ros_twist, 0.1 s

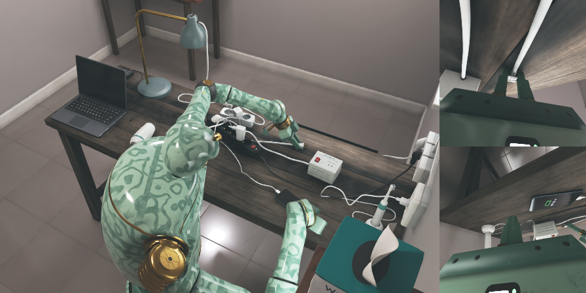R 547 64 907, 36 45 -82, -78 62 -1, 0. L 530 524 836, 56 -8 -82, 14 99 0, 20. Base. Camera 305 -739 2029, -7 72 -70, 100 8 -2

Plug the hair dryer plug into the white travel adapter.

right_twist: {linear: {x: 0.000, y: 0.000, z: 0.000}, angular: {x: 0.00, y: 0.00, z: 0.00}}
right_gripper: {position: 0.000}
left_twist: {linear: {x: -0.007, y: 0.002, z: 0.046}, angular: {x: -0.01, y: 0.04, z: -0.13}}
left_gripper: {position: 0.000}
cmd_vel: {linear: {x: 0.000, y: 0.000}, angular: {z: 0.00}}
